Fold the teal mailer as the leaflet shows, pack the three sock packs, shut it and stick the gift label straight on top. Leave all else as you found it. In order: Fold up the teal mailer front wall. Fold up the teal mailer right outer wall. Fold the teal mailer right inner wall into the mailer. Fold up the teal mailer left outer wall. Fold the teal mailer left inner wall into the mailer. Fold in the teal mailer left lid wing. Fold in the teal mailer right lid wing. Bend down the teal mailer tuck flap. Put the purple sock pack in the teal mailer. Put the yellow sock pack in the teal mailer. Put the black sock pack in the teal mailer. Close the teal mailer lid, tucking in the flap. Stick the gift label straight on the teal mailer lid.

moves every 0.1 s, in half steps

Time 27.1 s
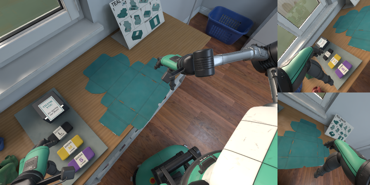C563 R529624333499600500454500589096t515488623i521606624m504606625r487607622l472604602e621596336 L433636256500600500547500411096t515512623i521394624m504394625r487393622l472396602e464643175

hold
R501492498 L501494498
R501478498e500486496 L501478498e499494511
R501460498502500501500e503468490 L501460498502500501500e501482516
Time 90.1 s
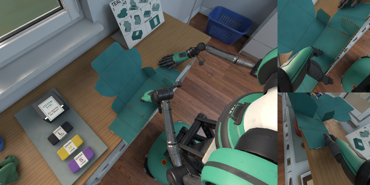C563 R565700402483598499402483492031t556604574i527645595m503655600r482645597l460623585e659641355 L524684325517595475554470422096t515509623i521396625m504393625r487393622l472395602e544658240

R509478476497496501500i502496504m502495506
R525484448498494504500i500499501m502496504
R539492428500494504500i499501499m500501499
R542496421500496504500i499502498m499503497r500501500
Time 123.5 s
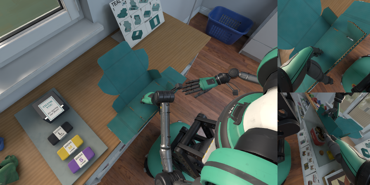C563 R596698352476597497404476486030t556604574i526643597m505654602r483645597l460623585e689624311 L524684323517595475555470422096t515509623i521394624m504393625r487393622l472395602e532656235

R496506503
R496528498498506504500
R496554494498514508500
R494562488498520513500 Lm503491500
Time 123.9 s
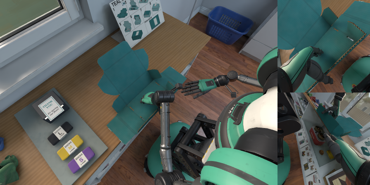C563 R595703351473596497404473490030t556604574i526643597m505654602r483645597l460623585e687627308 L524684323517595475555470422096t515509623i521394624m504394625r487393622l472395602e532656235

R487554494500520513500
R464534516506514510500
R445514536511508505500
R456482532517508501500
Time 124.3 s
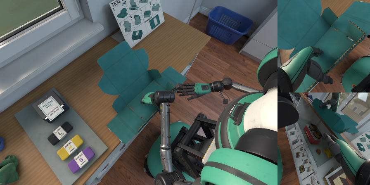C563 R589711353466594504406466499030t556604574i526643597m505654602r483645597l460623585e680634304 L524684323516595475555470422096t515508623i521394624m504394625r487393622l472395602e532656235

R481462516520506501500
R494460513521498501500
R493474523521488501500m500501499
R488482530519480502500m500503496r499502498 Lt500499500
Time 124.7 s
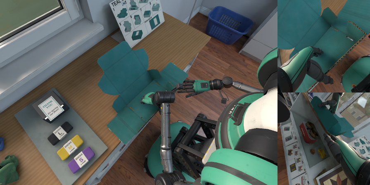C563 R586704357466592517406466493029t556604574i526643597m505652604r483644599l460623585e681632303 L525684322516596475555470422096t516509623i521394624m504392625r487393622l472395602e532656235

R487484532516478503500
R485480526513478504500m499501498 Lm504494500
R483476521513480504500m499502497r499501498 Lt498498500
R482474518513478506500r498501499 Lt497498500m504495500
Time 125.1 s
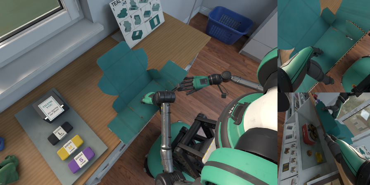C563 R584700362461589522409466474027t556604574i526643597m505649607r483644599l460623585e682634310 L525684323516596476555471422096t518510623i521394624m504391625r487393622l472395602e533656234

R479478521511480505500r498502497 Lm504496500
R463492540500484500500m499505492r499502497 Lt496499500m504496501
R451502556490490497500m498506491r500502497 Lm504496501
R461504545488496497500m499507490r500502498 Lm504498501
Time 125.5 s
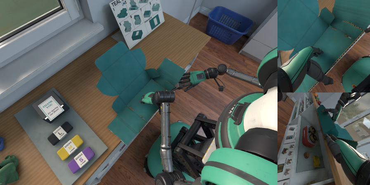C563 R577697369457588518414466463027t556604574i529643597m505649608r482644599l460623585e679638322 L524684323516596475556471422096t515509623i521394624m503387624r487393622l472395602e532656235

R479504521m499506490r501502497 Lm505502502
Ri496500500m499507489 Lm505505503
R495502502m499507489r500501498 Lm506507504
Ri495499501m500506490r500499500 Lm506509504
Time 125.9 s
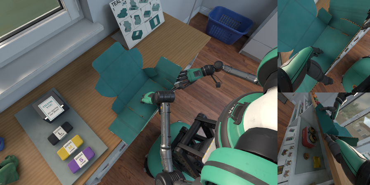C563 R575698371457589515414465463029t556604574i530645595m504651603r482645597l460623585e677639325 L524684323516596476556471422096t515509623i521394624m503385623r487393622l472395602e532656235

Ri494499502m500507489r500499501 Lm506511505
Rm500507490 Lm506513505
Ri493497504m501508490 Lt499499500m506515505
Ri492498502m501507493 Lm506516504
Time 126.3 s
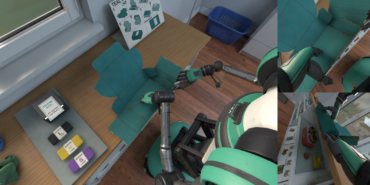C563 R575698371458589516414466462030t556604574i530646594m503652600r482645597l460623585e677639325 L524684323516596476556471422096t515509623i521394624m503386624r487393622l472395602e532656235

Ri492498503 Lm505517504
Ri491496504 Lt499499500m505519504
Ri491495505 Lm505520505
Ri490494507m502506494 Lm505520505
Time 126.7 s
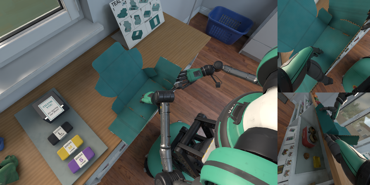C563 R575698371457589516414466462030t556604574i530646593m503652600r482644598l460623585e677639325 L524684323516596476556471422096t515509623i521394624m504388624r487393622l472395602e532656235

Ri490494506m502506494 Lm504521505
Ri489495506 Lm503521504
Ri489493507m503505495 Lm503521504
Ri489494507m503506494 Lm503521503
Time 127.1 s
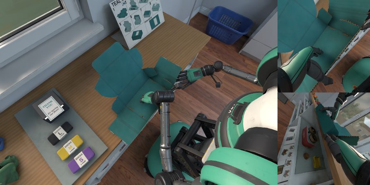C563 R575698371457589516414465462030t556604574i529646594m503652602r482644598l460623585e677639325 L524684324516596476556471422096t515509623i521394624m505391625r487393622l472395602e532656235

Ri488493507m504506494 Lt500499500
R493502505i488493507 Lm501516503
R475502525492500494500i489493507m505508490 Lt500499501m501510503
R453502546486496493500m507508490 Li500501501m501505503
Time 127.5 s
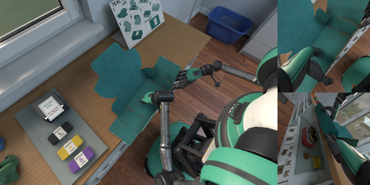C563 R574698373458590514414465463029t556604574i526644596m501651605r482644598l460623585e676640328 L524685323517595474554469422094t516509622i521394624m507406626r487393622l472395602e532656235

R441502558482496491500i490493507 Li500500501m500501502
R438502559482496491500m507508490 Lm500498502
R437500557482496491500m507508489 Lt499499500m500496502
R437500554484498492500m507507491 Lm500495502
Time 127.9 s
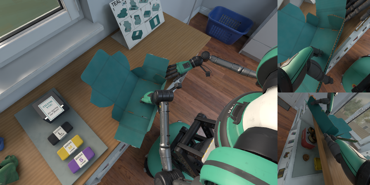C563 R561698383463593501414466461029t556604574i527643597m504652604r482644598l460623585e663644345 L524684323517595475555470422094t516508623i521396625m505402626r487393622l472395602e532656235

R434504550486502493500m506506492 Lm500495502
R431508547489506495500 L508528488m501497502
R426514538490510497500 Lm502500502
R425518531490512497500m504506491 Lt498499500
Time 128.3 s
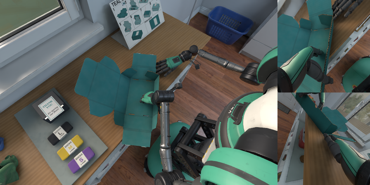C563 R548700391466594493413466464029t556604574i528643597m505653603r482644598l460623585e647647354 L524684323516596476555471422096t516508623i521396625m501389625r487393622l472395602e532656235

R423522521491514496500 Lm505507503
R424522510492512494500m504507490 Lm505511503
R436516496494504495500m504509487 Lm506515504
R451508486497492496500 Lm507518505
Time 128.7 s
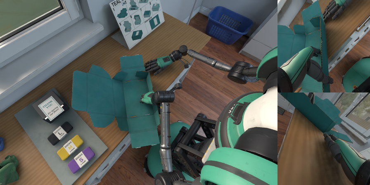C563 R534703392466593488412464469030t556604574i525645594m505653603r482644598l460623585e633648357 L523684323515596476556471422096t516508623i521396625m498383623r487393622l472395602e532656235

R467500486500482496500i491491509m504509487 Lm509520505
R476496491502476496500i493490510m506507490 Lm510520505
R478490494503472495500i493489511m508507490 Lt497499500m510521505
R479486492503470495500m509507490 Lt496499500m508520504
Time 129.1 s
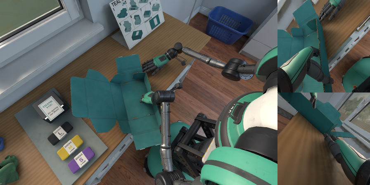C563 R530700391468593483418463456031t556604574i521646594m502655599r482644598l460623585e625646361 L524684323515596475556471423096t517509623i521396625m503392624r487393622l472395602e532656235

R477482491503466495500i496488512m509505493 Lm506517504
R476480491503462495500m509505494
R476476491503460495500i498490510 Lm503509503
R476476491503462495500m509506491 Lm503505502
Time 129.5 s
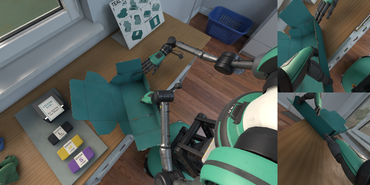C563 R526696390472593477429464439029t556604574i521641600m503654601r482644598l460623585e613640366 L524685323517595475555470422095t515509623i521396625m507403626r487393622l472395602e532656235

R482484491502474496500i498493506m509507490 Lm503502502
Ri499494505m510507490 Li500498499m502499502
R498498495i499497503m510506492 Li500497499m502496502
Ri498499501m510506492 Lt499499500m501494502
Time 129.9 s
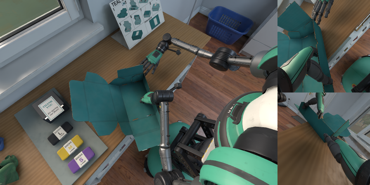C563 R524693389477594474438466430026t556604574i525634606m503655599r482644598l460623585e607637368 L524685323517595474555469422093t514509623i521397625m508404626r487393622l472395602e532656235

Ri498501499m510506492 Lt500499500i500496499m501492502
Ri498502497m510505493 Li500497499m500490502
Ri499503497m509504493 Lm500488501
Ri499504496m509503495 Li500499500m499486501
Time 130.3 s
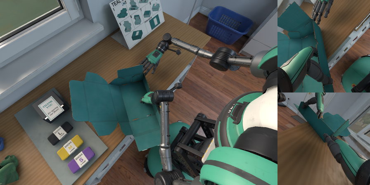C563 R524693389478594475437466430027t556604574i525635605m505658597r482644598l460623585e607637368 L524684323517595474554469422095t515508623i521393624m507403626r487393622l472395602e532656235

Ri500506495 Lt501500500i500501500m499484500
Ri500507494m509502496 Lm498482499
Ri500507493m509502497 Lt501502500m498481498
Ri500507493m509501498 Lt500504500m498479498
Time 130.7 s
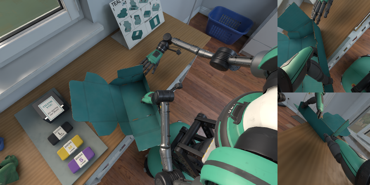C563 R524693389477594475437466430029t556604574i525638603m505658596r482644598l460623585e607637368 L525684323517595474554469422096t515509623i521394624m505402626r487393622l472395602e532656235

Ri500507492m509500500 Li500501500m498478497
Ri501507492 Li500501501m497477497
Ri501507491m508499501 Lm497476496
Ri502508490m508498502 Lm497475496
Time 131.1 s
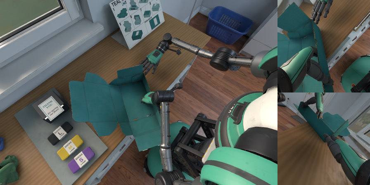C563 R524693389477594474437466430030t556604574i525639601m505658596r482644598l460623585e607637368 L525684323517595474554469422096t515512623i521394624m505401626r487393622l472395602e532656235

Ri502510488m508497502 Lm497474495
Ri502510488m507497503 Lm497473495
Ri502509489m507496504 Li501501500m497472494
Rm506497502 Lm497472494
Ri502506492m506496503 Lm497471493
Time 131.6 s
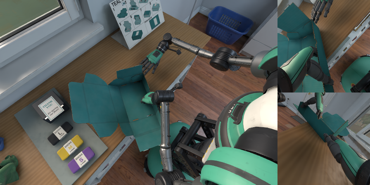C563 R524693389477594474437465430031t556604574i526645595m506655599r482644598l460623585e607637368 L525684323518595474554469422096t516512623i520395624m504400626r487393622l472395602e532656235

Ri503505493m505497503 Lt499501500m497471493
Rm505495506 Lm497470493
Ri503503496 Li502502501m497470493
Rm505497504 Lt500499500i502504501m497470492
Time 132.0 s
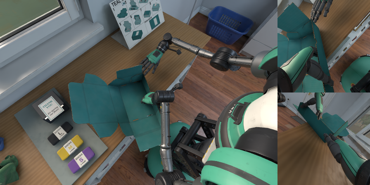C563 R524692389476594474438465430032t556604574i529648591m506653602r482644598l460623585e607637368 L525684323518595474554469422096t515514623i520394624m504399625r487393622l472395602e533656235

R498508495i499500500m505496504 Li502506502m497470492
R522502510i498499501m504497503 Li501507502m497469492
R553494532m504498502 Lt499499500i501509503
R579480542505502494500i498497503m504501499 L500528496494498495500
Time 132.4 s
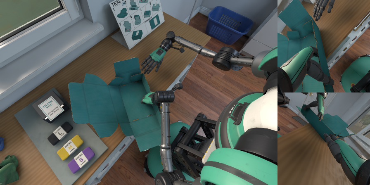C563 R531691393477594474438466430029t556604574i528647592m509650605r482644598l460623585e611637369 L525684323518595474554469422096t517512623i521398625m504399625r487393622l472395602e533656235

R589462536509508491500i499497504m498503497 L500528496496492498500i501508502m497469492
R588446524511512487500i499497504m496503497 L502528496498488499500i501506501m497468491
R583434517511514485500m495503498 L504530497500488500500t497500499
R572424512512514484500e599476512 L503530499502486501500
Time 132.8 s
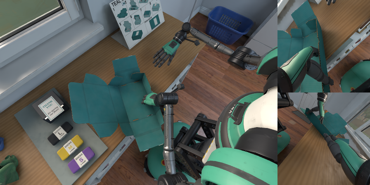C563 R550679399483597485429477433030t556604574i527644596m505654602r482644598l460623585e632637371 L526685323516597481562475426096t515512622i521402626m503390623r487393622l472395602e535657233

R560416509513516482500 L504532500504484502500i502502501m499475493
R544418497512512484500m500500499 L506530501502484501500t499498501m499482495
R527424480510508485500m500501498 L504528500501488498500t499496501i501501500m500498500
R517432464510506483500 L505526498498490499500t500494502i501500500m502517507
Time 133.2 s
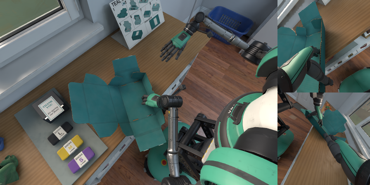C563 R559662397493600495422492438029t556604574i527644596m504652604r482644598l460623585e647630373 L527687324513599489571484431096t515511623i521406627m502372618r487393622l472395602e538658230

R515436459510504483500m500501498 L506526496498490499500t500492503m502524508r500501500l500501501
R512456470508502488500m500502497 L506520496497492501500t500488502i500501499m502523505r500505500l500504502
R503482488 L504516495496496500500t500491501i500499499
R498498499m500503497 L502510496496498498500t500499500m500513502r500504500
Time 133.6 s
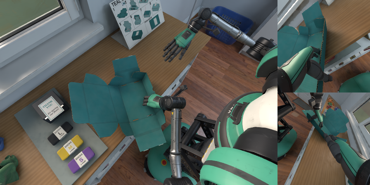C563 R562654392500600501421500439029t556604574i527644596m504651605r482644598l460623585e651626375 L528687324509599492575488435088t516501625i521406626m504390623r487398622l472399604e540658229

R497502501498500499500 L502504496i500502499m500510502r500504500
Rm500503496 L502498496498500499500m500509502r500504500l501502502
Rm500502497 L502494496500500500500i500503500m500509502r500504500l501507504
Rm500500499 L504490497504500502500i500505500m500506501r500504500l501511505e495496493
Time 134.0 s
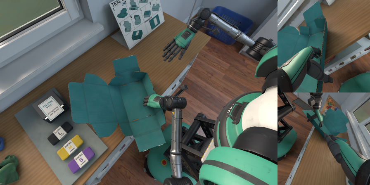C563 R561654392500600500421500439030t556604574i527644596m504654601r482644598l460623585e651626375 L528686324509599492576488436087t516506624i520407625m504400625r487402622l472403606e540658229

Rm500499500 L504486497506500505500i500506500m500505500r500504500l500499500
Rm500499501 L504488497505500507500i501504500m500504500r500504500l499500500
L503496495503500504500i501505500m500505500r500504500l500503501
L501500494i501505500m500505500r500504500l500505502
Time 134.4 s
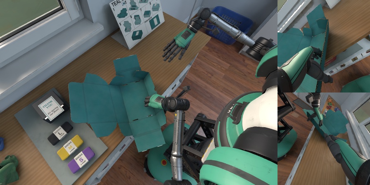C563 R561654392500600500421500439030t556604574i527644596m504653602r482644598l460623585e651626375 L528684323505600495576493435082t516506624i521412625m504406625r487407622l472409609e540658227

Li500505500m500505500r500505500l500506501
L500500496i500506500m500505500r500505500l500504500
L500500496m500505500r500505500l500503500
L501500494i500505500m500505500r500505500l500500499
